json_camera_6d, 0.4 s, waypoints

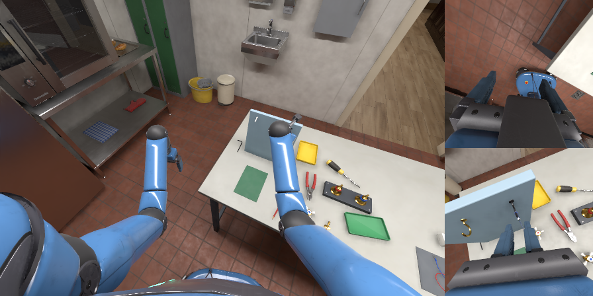R 294 -40 857, 40 10 91, 78 49 -40, 24. L -249 89 873, 0 63 78, 99 12 -10, 94. Base. Camera 895, 0 -63 -78
{"right": {"position": [0.294, -0.040, 0.857], "rotation": [0.484, -0.867, -0.119, 0.777, 0.489, -0.398], "gripper": 0.024}, "left": {"position": [-0.249, 0.089, 0.873], "rotation": [0.151, -0.766, 0.625, 0.989, 0.117, -0.095], "gripper": 0.094}, "base": [0.000, 0.000, 0.000]}

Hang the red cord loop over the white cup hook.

{"right": {"position": [0.242, -0.015, 0.759], "rotation": [0.370, -0.866, -0.336, 0.777, 0.487, -0.400], "gripper": 0.024}, "left": {"position": [-0.249, 0.090, 0.873], "rotation": [0.151, -0.767, 0.624, 0.989, 0.117, -0.095], "gripper": 0.094}, "base": [0.000, 0.000, 0.000]}
